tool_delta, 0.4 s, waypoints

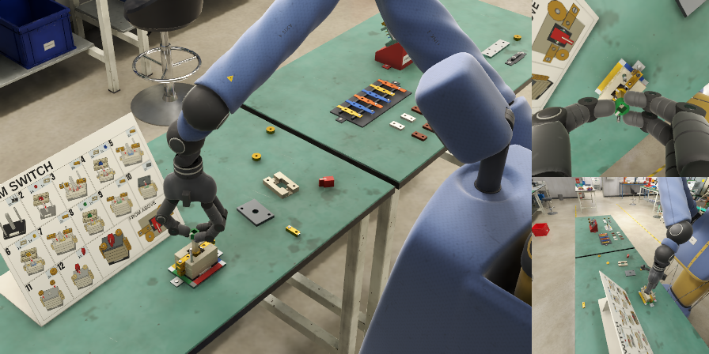R -160 1135 1241, 0 100 0, 100 0 -10, 9, tips 0 -18 158, 15 14 160, -15 14 160. Base. Camera 1236, 0 62 79, 100 0 0

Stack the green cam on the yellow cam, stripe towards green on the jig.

R500500507495499499491t500504498i500495498m500495498 B500500500
